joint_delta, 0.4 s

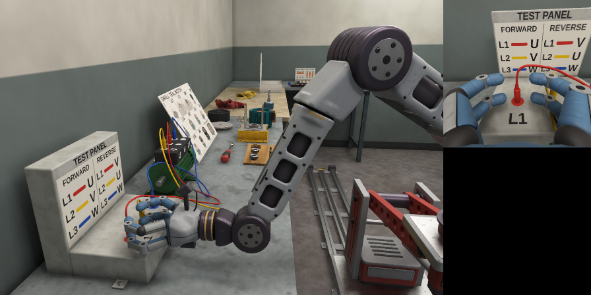R joints 69 52 101 23 -63 80, 512 -780 103, 1 -100 -3, -100 -1 0, 37, tips 18 -27 131, 18 26 131, -18 30 131, -18 -26 131. Torso joints 318. Base. Camera 1052 -494 458, -93 -16 -32, -16 99 -1

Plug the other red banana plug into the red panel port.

R458356572711689302512t500494501i500507501m500504501r500493501 B500500500
